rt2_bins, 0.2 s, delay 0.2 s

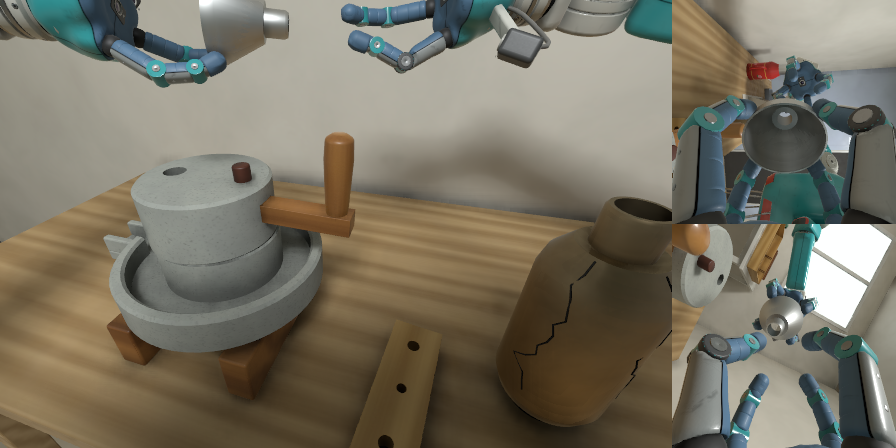R 473 -147 355, 22 97 -7, 30 0 95, 46, tips 0 -30 123, 30 0 123, 0 30 123, -30 0 123. L 499 -27 341, -21 -97 -10, 62 -21 76, 66, tips 0 42 123, 40 0 123, 0 -38 123, -39 0 123. Base. Head -18 32. Camera 162 -27 337, 81 -26 -53, -30 -95 0

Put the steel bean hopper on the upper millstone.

0 128 128 128 128 128 128 162 128 128 128 128 128 128 128 128 128 128 128 128 131 133 126 155 123 126 151 128 128 128 128 128 128 128 128 128 128 128 128 128 128 128 128 128
